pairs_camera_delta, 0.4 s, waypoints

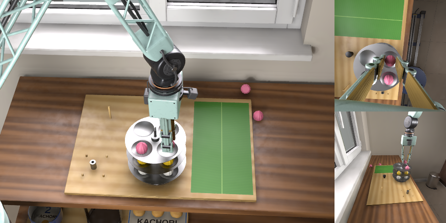R 4 86 1663, 4 67 74, -14 74 -66, 36. Base. Camera 1509, -2 -67 -75

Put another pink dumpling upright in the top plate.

position x=-4 y=+0 z=+3 rotation rx=+0.1 ry=-0.6 rz=+0.6 grip=-1 | base forward=+0 left=+0 turn_left=+0.0
